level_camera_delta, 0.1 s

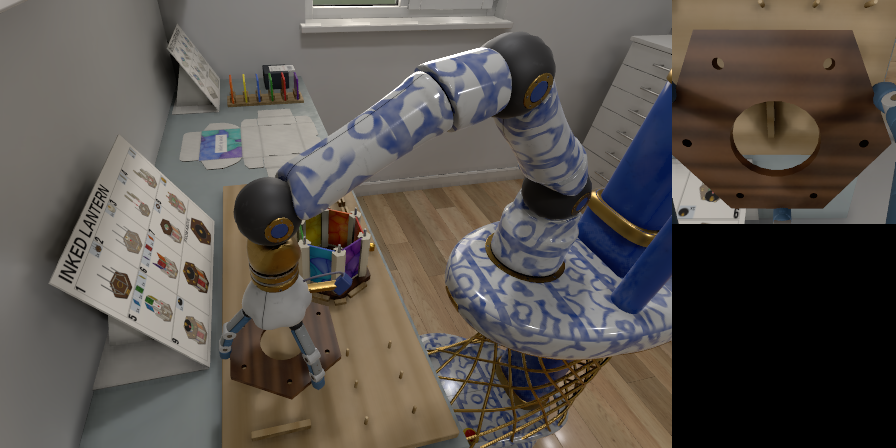R -67 504 324, -1 100 0, -29 0 -96, 142, tips 0 -93 140, 71 39 145, -71 39 145. Base. Camera 639, 2 64 77, 100 -3 0

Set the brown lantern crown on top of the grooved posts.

R514473550500500499497t500510505i482492505m518492505 B500500500
